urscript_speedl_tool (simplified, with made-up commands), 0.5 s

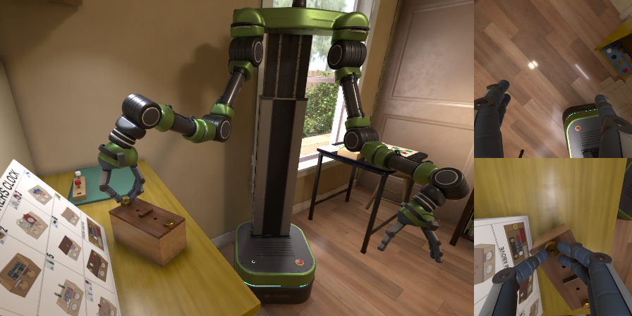R -297 316 542, 0 100 0, 81 0 59, 14, tips 0 -16 146, 12 15 146, -12 15 147. L 547 492 554, -5 97 -22, -97 0 24, 126, tips 0 75 145, 12 -74 147, -12 -74 147. Base. Camera 1258, 1 34 94, 100 -3 0

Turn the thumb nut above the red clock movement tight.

right: speedl(in_tool([0.001, 0.000, 0.014, 0.01, 0.00, 1.37]), a=5)
right: rq_move(227)
right: set_thumb([0.000, 0.000, 0.000])
right: set_index([0.000, 0.000, 0.000])
right: set_middle([0.000, 0.000, 0.000])
left: speedl(in_tool([0.000, 0.000, 0.000, 0.00, 0.00, 0.00]), a=5)
left: rq_move(0)
left: set_thumb([0.000, 0.000, 0.000])
left: set_index([0.000, 0.000, 0.000])
left: set_middle([0.000, 0.000, 0.000])
set_base([0.000, 0.000, 0.000])
